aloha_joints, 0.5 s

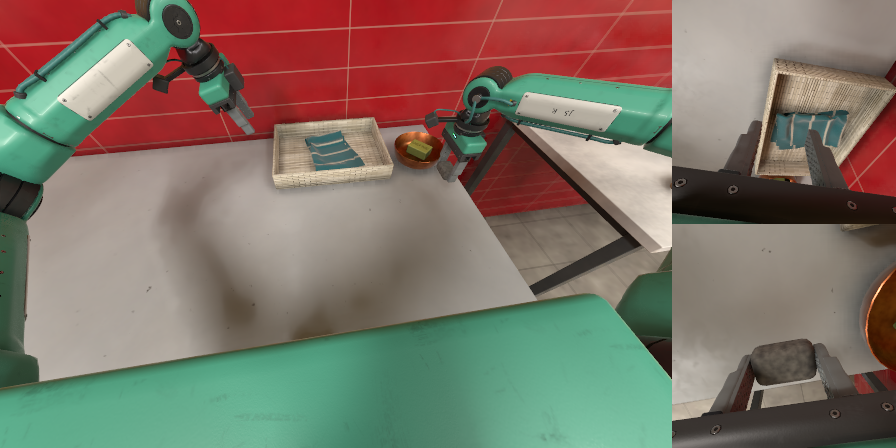R joints 105 63 -111 102 -85 81 -51, 572 -389 113, 0 0 -100, 100 -2 0, 59. L joints 86 33 -68 89 89 -91 -35, 670 117 242, 15 -29 -94, 99 3 15, 45. Torso joints 570. Base. Head -9 54. Camera 127 -12 550, 57 -9 -82, -15 -99 0
[1.504, 0.572, -1.179, 1.547, 1.549, -1.588, -0.608, 0.41, 1.840, 1.093, -1.937, 1.780, -1.479, 1.421, -0.895, 0.54, 0.570, 0.000, 0.000, 0.000, -0.149, 0.951]

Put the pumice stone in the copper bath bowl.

[1.504, 0.573, -1.179, 1.549, 1.549, -1.588, -0.607, 0.41, 1.789, 0.908, -1.909, 1.483, -1.427, 1.408, -1.365, 0.50, 0.570, 0.000, 0.000, 0.000, -0.147, 0.950]
